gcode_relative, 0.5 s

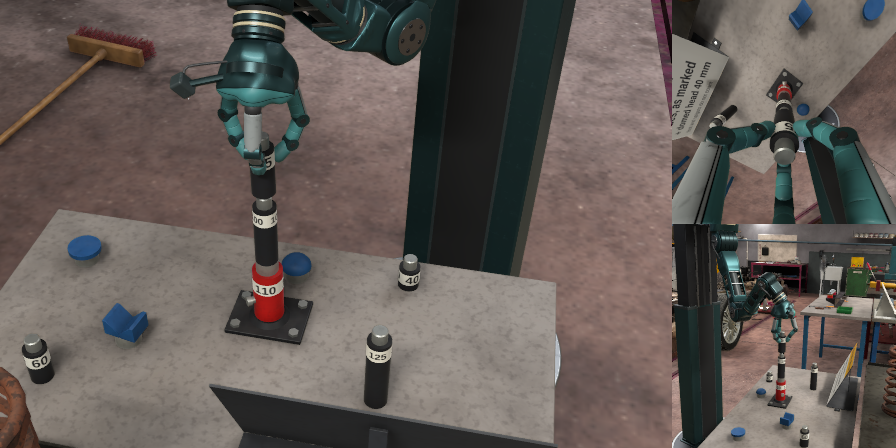R 485 -101 291, 1 0 -100, -93 -37 -1, 24, tips 0 -20 151, 18 10 151, -18 10 151. Base. Camera 1234 384 924, -68 -35 -64, -46 89 2

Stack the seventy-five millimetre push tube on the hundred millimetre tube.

G91 G1 X0.6 Y-0.1 Z-21.5 A0.0 B0.0 C0.0 S9.2
M100 (index) 0.0 0.0 -0.1
